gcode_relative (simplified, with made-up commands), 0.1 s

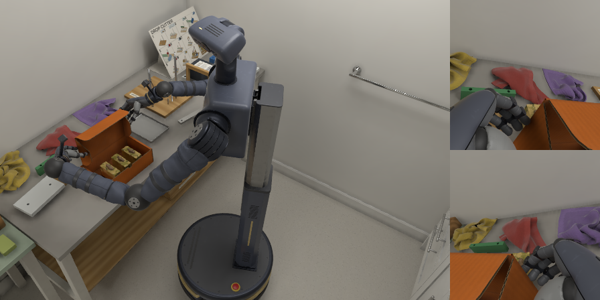R 509 -141 193, 32 75 -58, 88 -46 -12, 47, tips 14 15 124, 21 77 126, 4 77 125, -13 77 122, -28 79 110. L 621 95 196, -38 -72 -58, -92 38 12, 44, tips 15 -18 124, 20 -77 126, 4 -76 125, -12 -77 122, -27 -79 109. Base. Camera -74 1093 1312, 7 -71 -70, -99 -14 4

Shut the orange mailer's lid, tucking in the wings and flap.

T1 G91 G1 X-2.9 Y3.5 Z-3.3 A-1.6 B-2.1 C3.3 S45.1
T1 M100 (thumb) -0.3 0.9 0.0
T2 G91 G1 X-5.7 Y0.6 Z-1.5 A-0.6 B-2.5 C-3.1 S43.8
